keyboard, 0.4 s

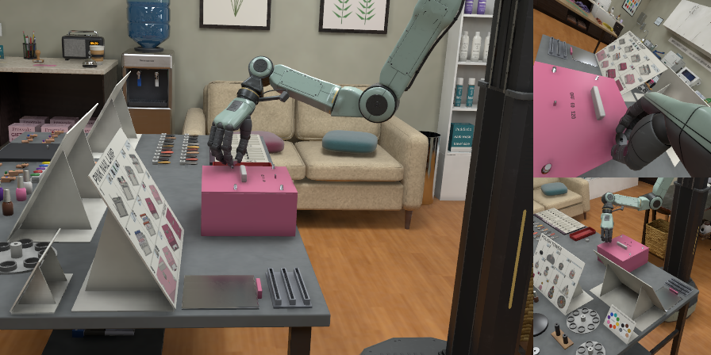R -76 431 1702, -2 100 0, -65 -1 -76, 21, tips 19 36 148, 27 77 149, 5 76 150, -16 71 145. Base. Camera 577, 1 27 96, 100 -4 0

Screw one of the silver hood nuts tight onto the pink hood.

> d1 f5 s1 x15 thumb 0 -2 1 index -1 2 1
